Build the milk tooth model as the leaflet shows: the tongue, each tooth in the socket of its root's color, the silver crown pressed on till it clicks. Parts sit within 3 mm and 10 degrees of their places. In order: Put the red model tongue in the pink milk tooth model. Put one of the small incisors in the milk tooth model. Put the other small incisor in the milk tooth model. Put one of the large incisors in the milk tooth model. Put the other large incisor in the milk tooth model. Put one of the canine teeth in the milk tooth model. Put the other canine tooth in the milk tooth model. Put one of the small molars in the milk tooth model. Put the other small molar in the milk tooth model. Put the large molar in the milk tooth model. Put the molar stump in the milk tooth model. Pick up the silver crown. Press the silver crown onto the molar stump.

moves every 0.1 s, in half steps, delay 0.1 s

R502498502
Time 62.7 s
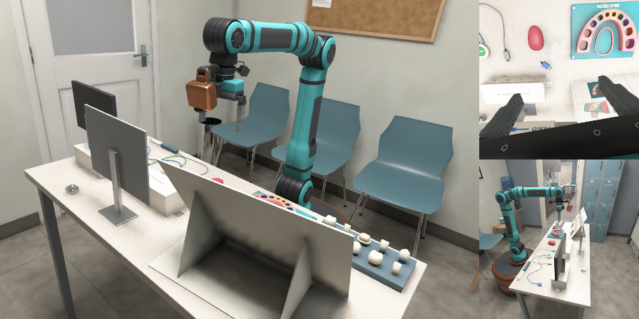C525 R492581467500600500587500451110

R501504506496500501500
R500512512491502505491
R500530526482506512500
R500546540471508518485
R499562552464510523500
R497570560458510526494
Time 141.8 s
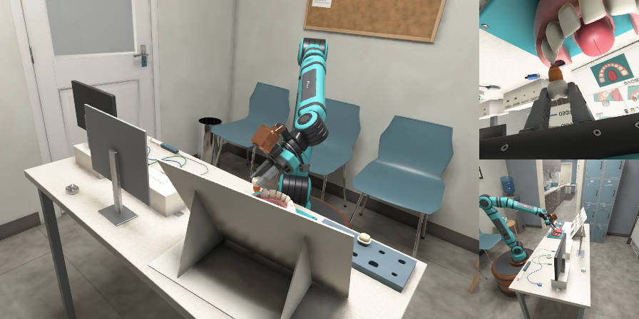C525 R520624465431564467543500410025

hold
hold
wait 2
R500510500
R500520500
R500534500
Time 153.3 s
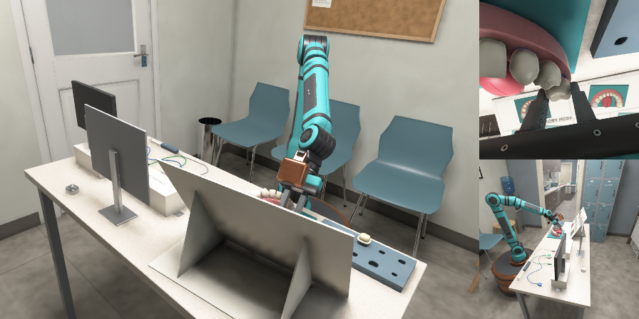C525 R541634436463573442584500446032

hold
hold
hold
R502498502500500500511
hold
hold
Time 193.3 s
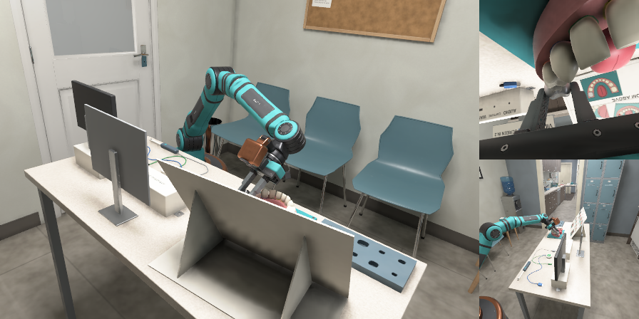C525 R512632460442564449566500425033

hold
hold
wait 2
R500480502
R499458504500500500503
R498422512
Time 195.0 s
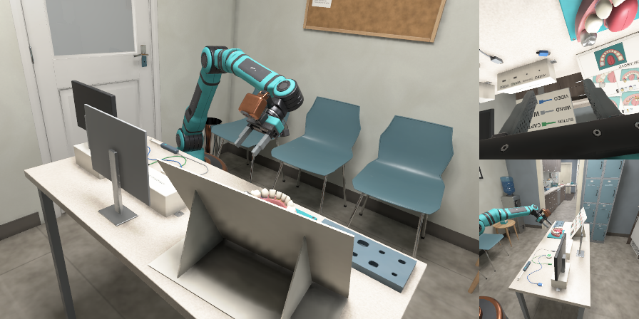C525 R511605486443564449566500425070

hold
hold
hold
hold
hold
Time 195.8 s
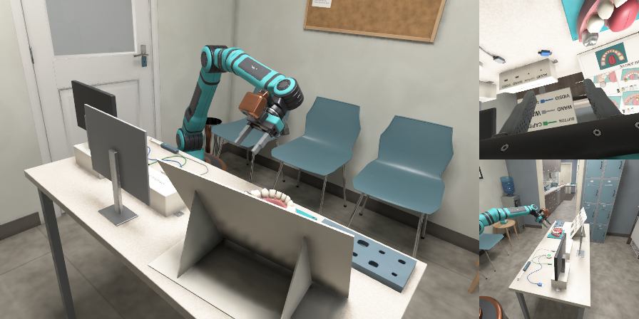C525 R511605486443565449566500425070

done
